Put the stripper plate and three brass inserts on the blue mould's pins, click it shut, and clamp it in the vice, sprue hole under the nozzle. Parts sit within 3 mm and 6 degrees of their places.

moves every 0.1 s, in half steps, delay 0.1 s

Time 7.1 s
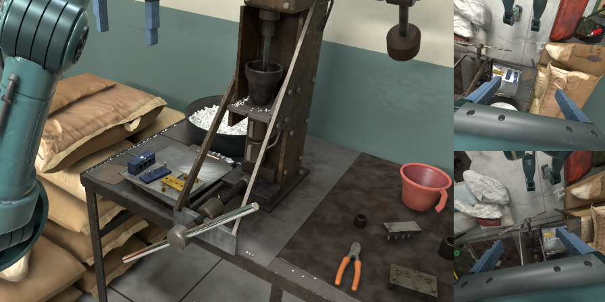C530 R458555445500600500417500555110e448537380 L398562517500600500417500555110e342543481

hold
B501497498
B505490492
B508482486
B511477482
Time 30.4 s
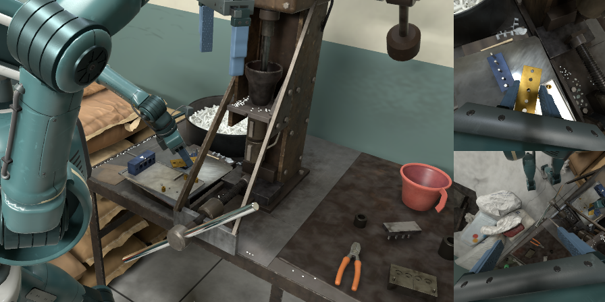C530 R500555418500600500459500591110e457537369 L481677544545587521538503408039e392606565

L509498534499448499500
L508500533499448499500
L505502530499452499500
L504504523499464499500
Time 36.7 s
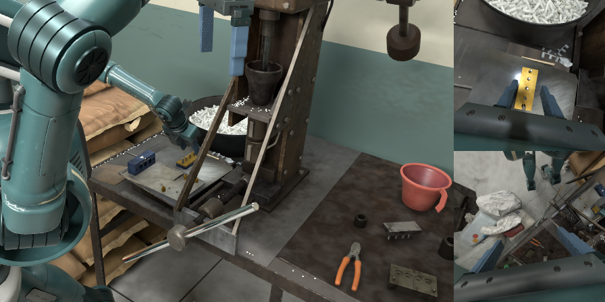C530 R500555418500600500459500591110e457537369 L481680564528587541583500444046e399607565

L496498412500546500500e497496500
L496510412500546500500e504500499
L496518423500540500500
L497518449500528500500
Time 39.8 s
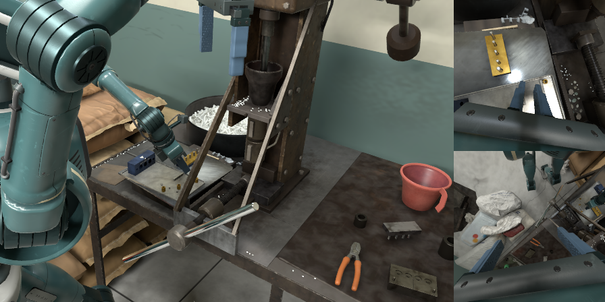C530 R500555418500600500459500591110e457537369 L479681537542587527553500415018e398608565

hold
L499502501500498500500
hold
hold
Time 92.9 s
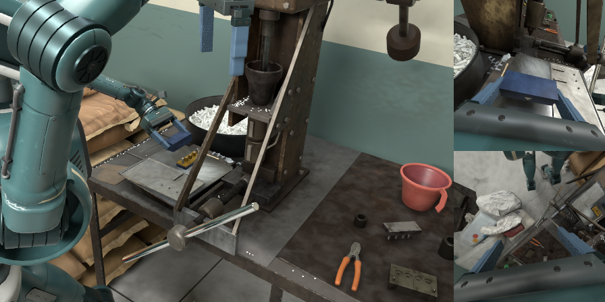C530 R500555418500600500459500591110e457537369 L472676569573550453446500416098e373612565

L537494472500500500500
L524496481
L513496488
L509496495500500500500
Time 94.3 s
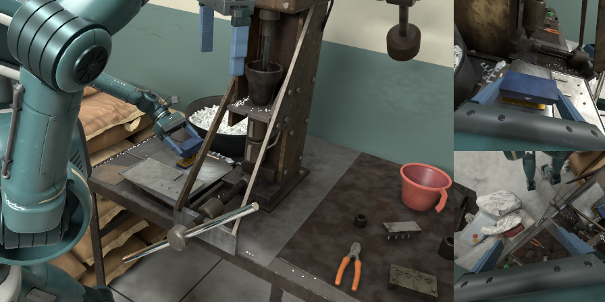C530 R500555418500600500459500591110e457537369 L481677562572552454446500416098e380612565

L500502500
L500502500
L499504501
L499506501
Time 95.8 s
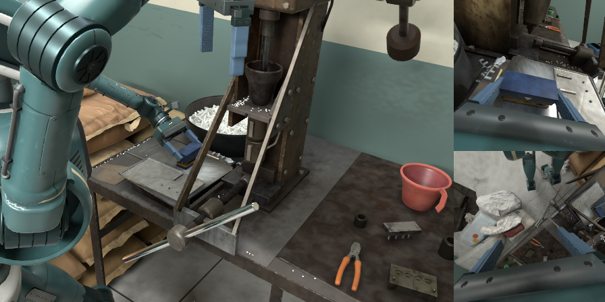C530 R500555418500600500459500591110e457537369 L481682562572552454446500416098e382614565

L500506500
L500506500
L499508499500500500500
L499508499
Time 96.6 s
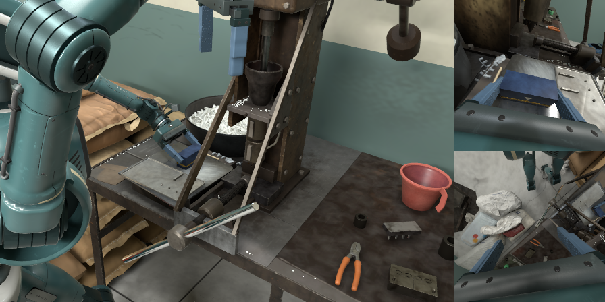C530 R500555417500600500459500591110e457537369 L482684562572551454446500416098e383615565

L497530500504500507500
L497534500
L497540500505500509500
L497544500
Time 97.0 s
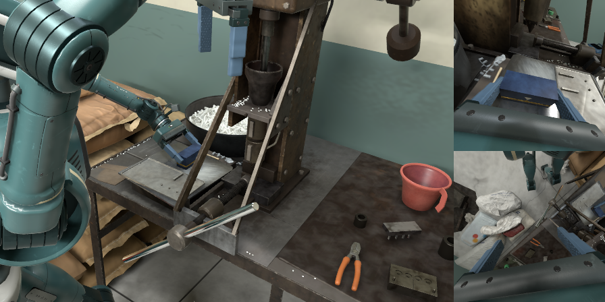C530 R499555417500600500459500591110e457537369 L482684562572551453446500416098e383616565

L497548500507500510500
L499552499
L497554500
L497556500507500510500
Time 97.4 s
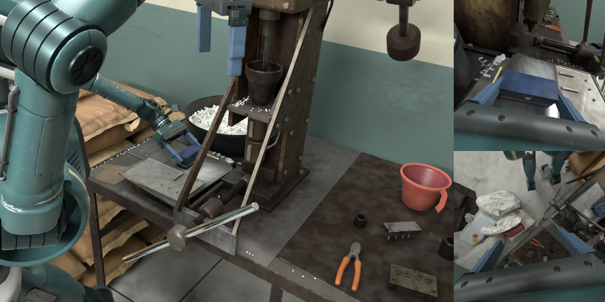C530 R499555417500600500459500591110e457537369 L481684562572551453446500416098e384616565

hold
hold
L497544500
L497532500504498507500
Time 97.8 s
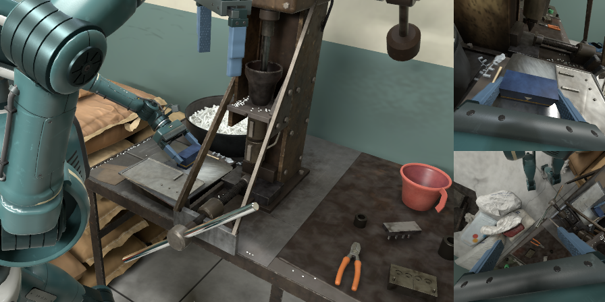C530 R499555417500600500459500591110e457537369 L481684562572552453445500416098e384616565

L499520499501500504500
L499504499501500501500
L500490500
L500474500500498500500
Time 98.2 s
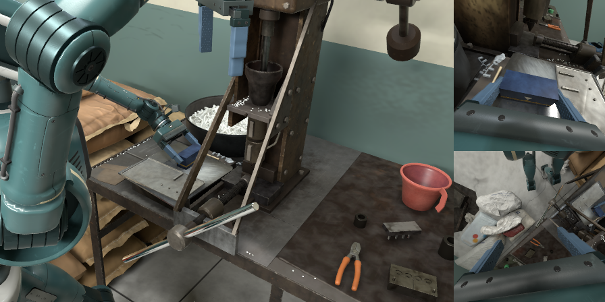C530 R500555417500600500459500591110e457537369 L481684562572552453446500416098e383616565

L500464500501492504500
L503464500507484510500
Re499498499 L503480500512476522500e493456501
L501486501513468529500
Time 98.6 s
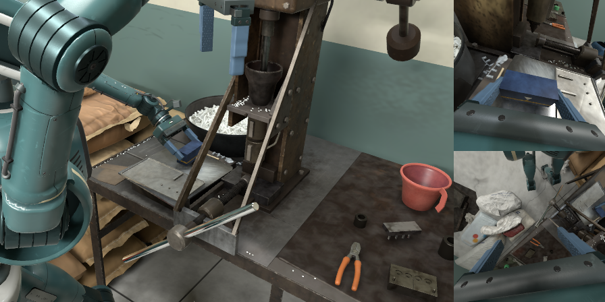C530 R500555418500600500459500591110e457537369 L482680562571558460451500413098e380612565

L503484500510468526500
L503486500507472520500
L501488501506476522500
L501488501504474526500
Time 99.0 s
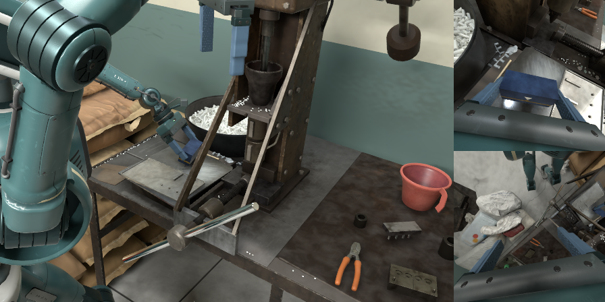C530 R500555418500600500459500591110e457537369 L482680562563575481472499404098e384599565

L500490500504468529500
L499490499504464531500e539486495
L499490499502462536500e546494494
L497492497498460537500e551504494
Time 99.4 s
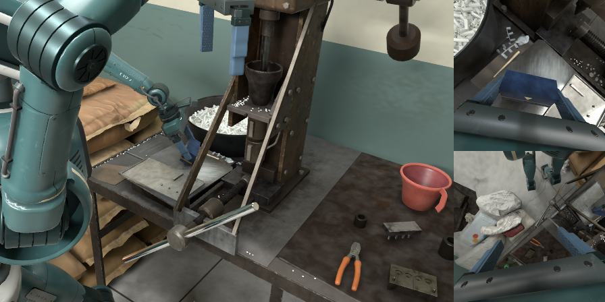C530 R500555418500600500459500591110e457537369 L482680562546589497495499400098e391593564

L496492493495460537500e551514494
L496492490492460536500e556522493
L496496490490460536500e557530492
L498496489487462536500e559526488
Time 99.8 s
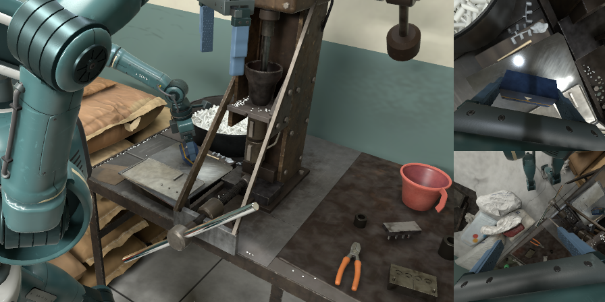C530 R500555418500600500459500591110e457537369 L481680561518598504526499404098e403595562

L496496487484462536500e563512481
L499494484480462534500
L499496484478462533500
L499496484476462533500
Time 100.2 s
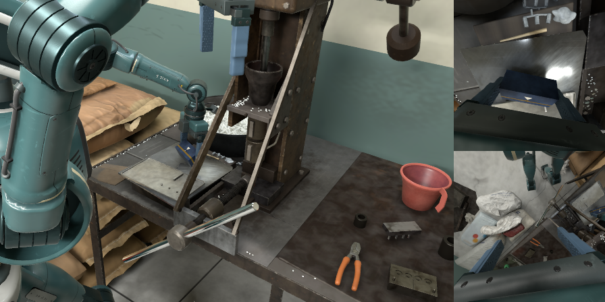C530 R500555418500600500459500591110e457537369 L481681559490599492554499416098e416600559

L501494483473462530500
L504494483473464527500
L504498486476468521500
L502502490484478515500
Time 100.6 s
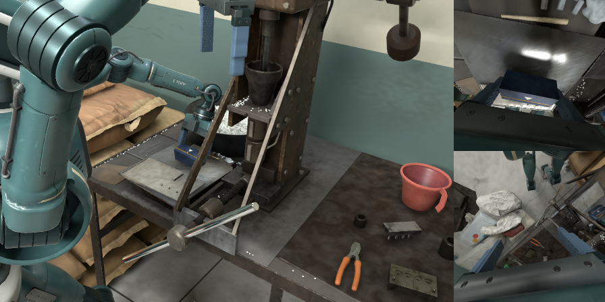C530 R500555418500600500459500591110e457537369 L481681556475592470574498433098e427607553

L499506496491488508500
L499506499
L499506501499500501500
L500504500
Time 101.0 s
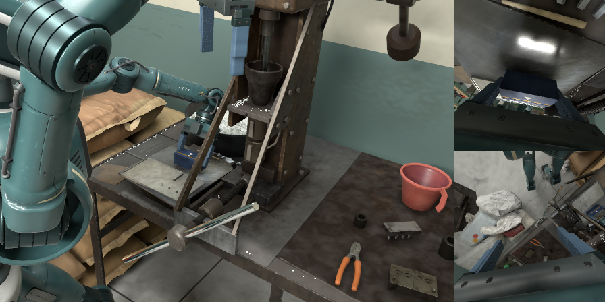C530 R500555418500600500459500591110e457537369 L481684554472586456584499445098e431613551

L500506500
L500504500
L500500500
L500502500
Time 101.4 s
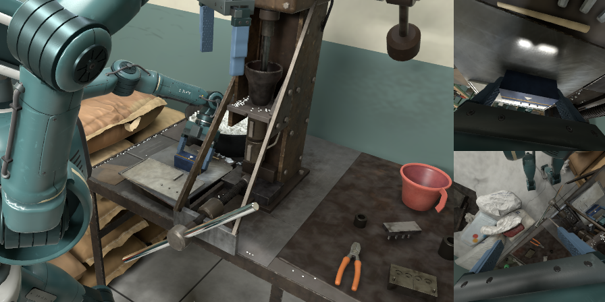C530 R500555418500600500459500591110e457537369 L481687554472585456583500445098e432614550

hold
hold
hold
hold
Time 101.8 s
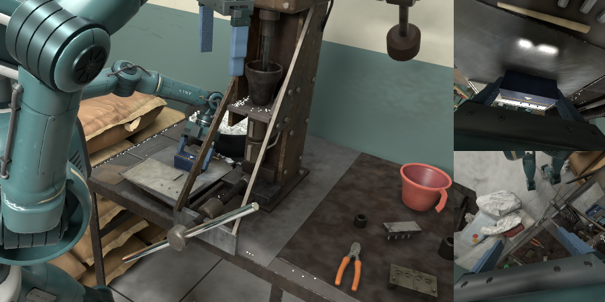C530 R500555418500600500459500591110e457537369 L481687554471585457583500445098e432615549

hold
hold
hold
L501494501500500500500
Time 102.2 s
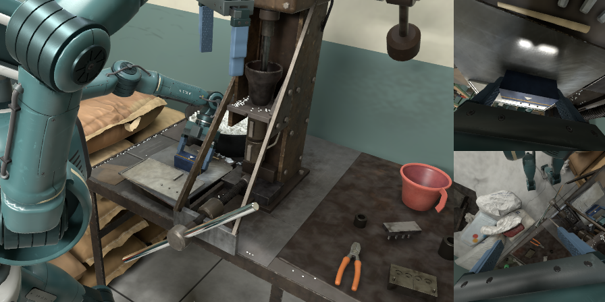C530 R500555418500600500459500591110e457537369 L481687554471585457583500445098e432615549

hold
hold
hold
hold
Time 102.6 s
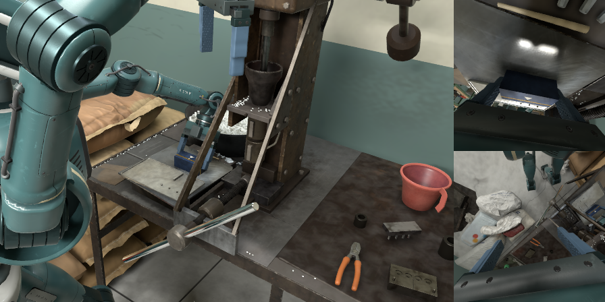C530 R500555418500600500459500591110e457537369 L481687554471586457583500445098e432614550

hold
hold
hold
hold
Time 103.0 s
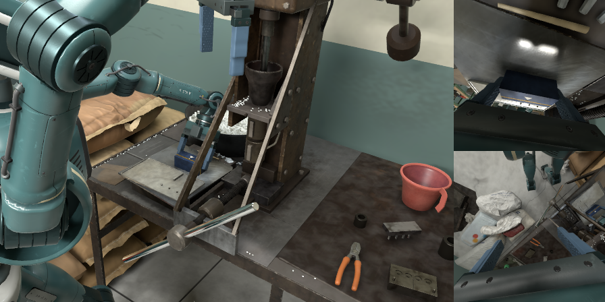C530 R500555418500600500459500591110e457537369 L481687554471586457583500445098e432614550

L499500499500500500512
L497504497
L497506497499500501500
hold
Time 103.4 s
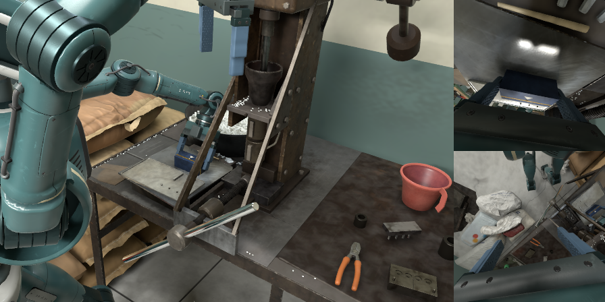C530 R500555418500600500459500591110e457537369 L481687554471586457583500445103e432614550

L500498500
R500500500 L500484500
L500472500
L499466501
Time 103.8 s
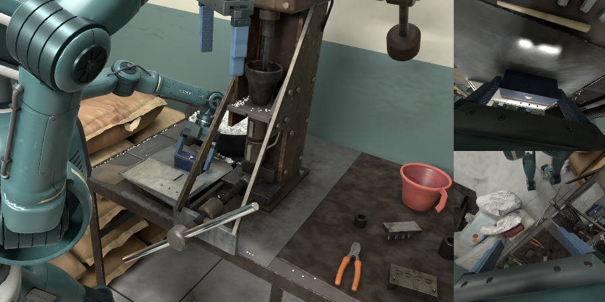C530 R500555418500600500459500591110e457537369 L481686554471585457583500445110e432614550

L499466501503506497500
L496470504512516489500
L495476507519526483500
L494486508525534477500
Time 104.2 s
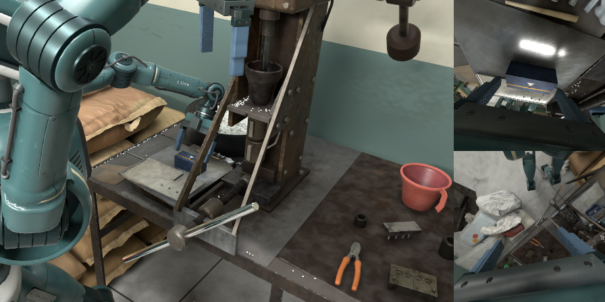C530 R500555418500600500459500591110e457537369 L481679554472588462580500440110e428608553

L495494510527540473500
L498498510524540470500
L500502508522540467500
L500502506520540466500
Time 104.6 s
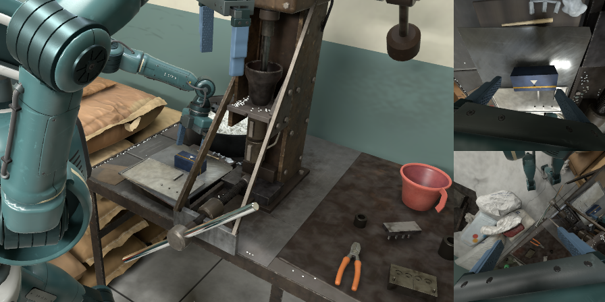C530 R500555418500600500459500591110e457537369 L480677556483598487560500420110e418600558

L500500506517540466500
L501500504513540464500
L501502501512540462500
L500502500508540461500
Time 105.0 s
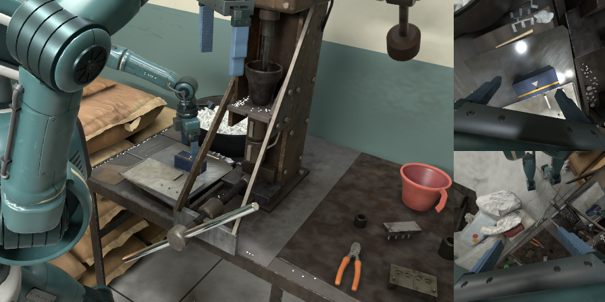C530 R500555418500600500459500591110e457537369 L480677557509600502531499405110e404598563

L500504500505540461500e433516512
L501506499502540460500
L502508496499540460500
L500512494495542461500
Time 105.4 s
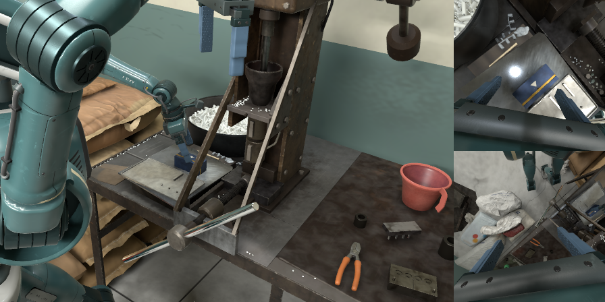C530 R500555418500600500459500591110e457537369 L480678557539592500500499400110e389602565

L499512493492540461500
L499510493491536466500
Re501500499 L497508494490534468500e470538497
L497510494489534470500e476546494
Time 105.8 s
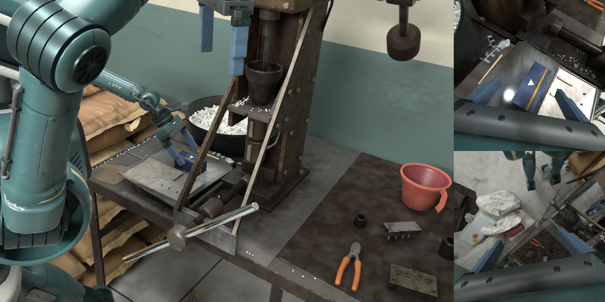C530 R500555418500600500459500591110e457537369 L480680556559579483474499404110e378608565

L495510494487532471500
L496508493489526475500
L500504494494516484500
L500504497496510493500
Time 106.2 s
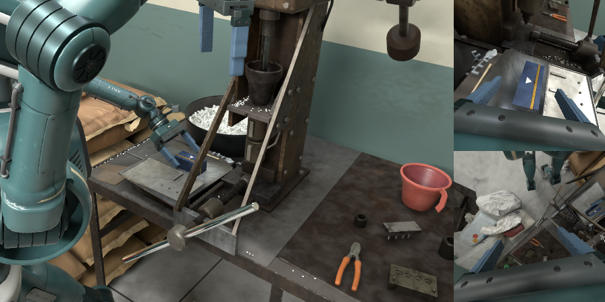C530 R500555418500600500459500591110e457536369 L479682554568561459449499414110e375617565

L499504496497506497500
hold
L500500500500502497500
L500500500
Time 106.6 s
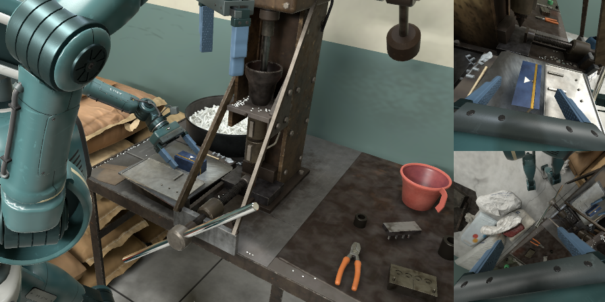C530 R500555418500600500459500591110e457537369 L479683554568558455445500416110e376618565

L500502500500500500500
hold
hold
hold
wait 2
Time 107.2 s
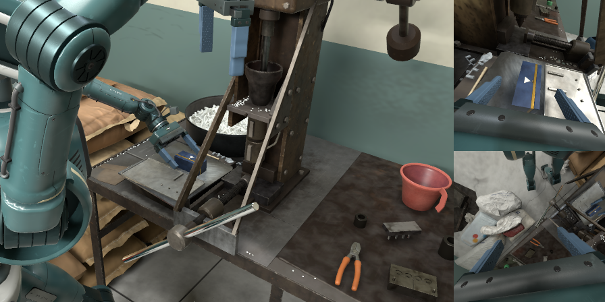C530 R500555418500600500459500591110e457536369 L479683554569557455445500417110e376618565

L500502500
hold
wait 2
L501508501503500500460
L503518503506500500460
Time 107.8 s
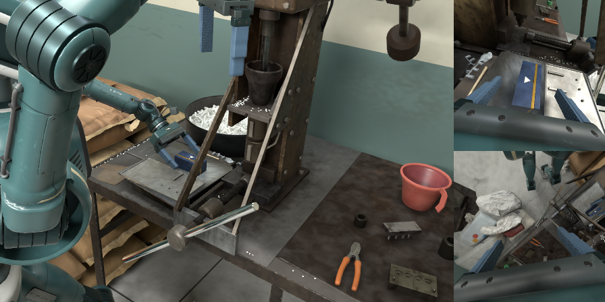C530 R500555418500600500459500591110e457536369 L479684554569557455445500417110e376619565

L503518503504500502460
L501510501503500500460
L501504499
hold
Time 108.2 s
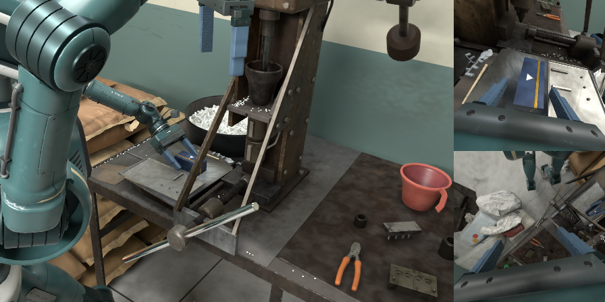C530 R500555418500600500459500591110e457536369 L480686554568559456445503417080e377619565

hold
hold
hold
L500502500500500500475
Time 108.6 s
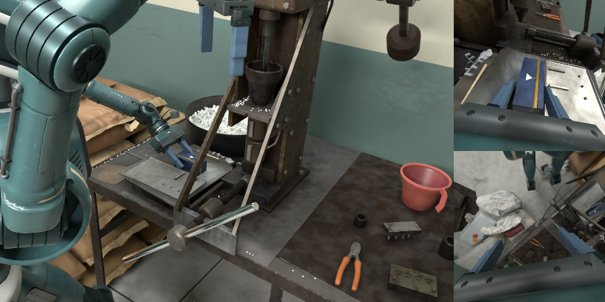C530 R500555418500600500459500591110e457536369 L480687554568559456445503417058e377619565

hold
hold
hold
hold
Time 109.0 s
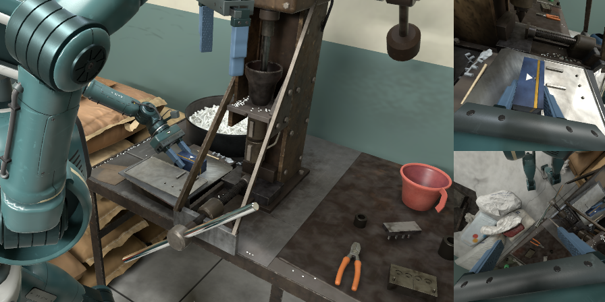C530 R500555418500600500459500591110e457537369 L480687554568558456445502417045e377620565

hold
hold
hold
hold
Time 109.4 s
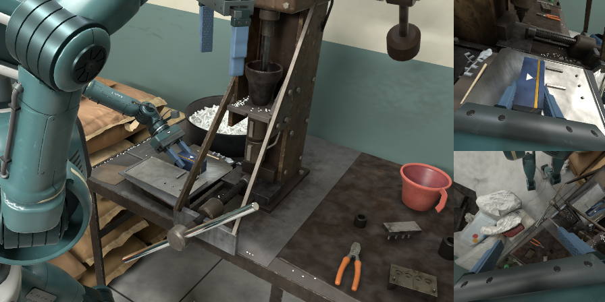C530 R500555418500600500459500591110e457537369 L480687554568558456445502417045e377620565

hold
hold
hold
hold
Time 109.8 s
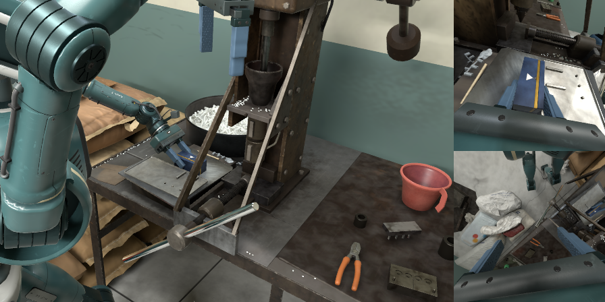C530 R500555418500600500459500591110e457536369 L480687554568558456445502417045e377620565

hold
hold
hold
hold
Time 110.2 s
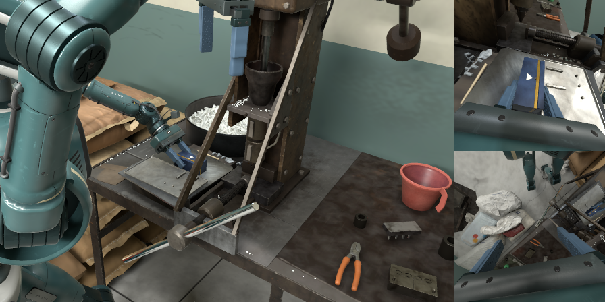C530 R500555418500600500459500591110e457536369 L480687554568558456445502417045e377620565

hold
hold
hold
hold
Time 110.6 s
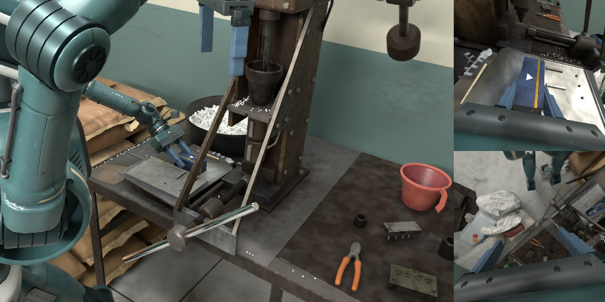C530 R500555418500600500459500591110e457536369 L480687554568558456445502417045e377620565

hold
hold
hold
hold
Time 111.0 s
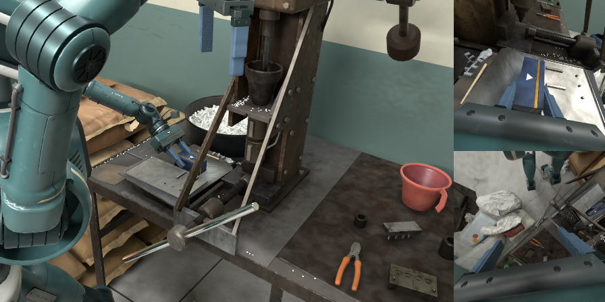C530 R500555418500600500459500591110e457536369 L480687554568558456445502417045e377620565

hold
hold
hold
hold
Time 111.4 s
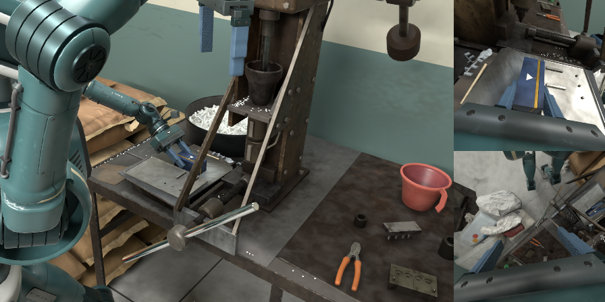C530 R500555418500600500459500591110e457536369 L480687554568558456445502417045e377620565

hold
hold
hold
hold
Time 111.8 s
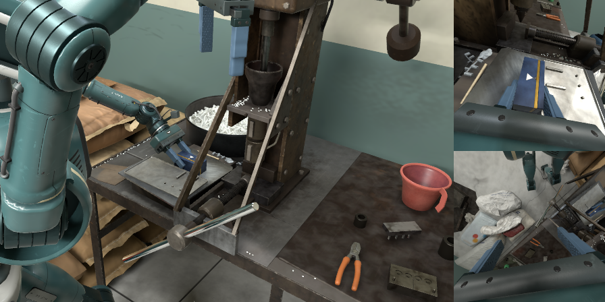C530 R500555418500600500459500591110e457536369 L480687554568558456445502417045e377620565

hold
hold
hold
hold
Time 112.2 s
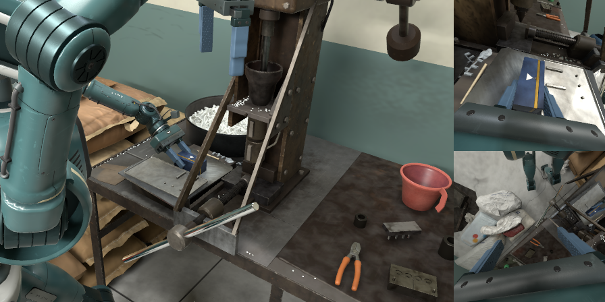C530 R500555418500600500459500591110e457536369 L480687554568558456445502417045e377620565

hold
hold
hold
hold
